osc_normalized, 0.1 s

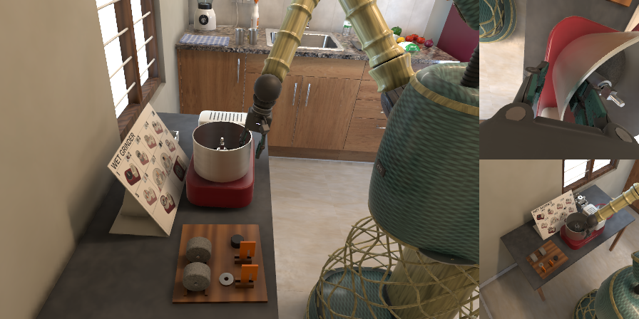R 575 -186 188, 17 -2 -99, 98 -10 17, 47. Base. Camera 651 792 803, -3 -83 -56, -100 1 5

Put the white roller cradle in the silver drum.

[0.005, -0.001, 0.101, 0.000, 0.000, 0.000, 0.16, 0.000, 0.000, 0.000]
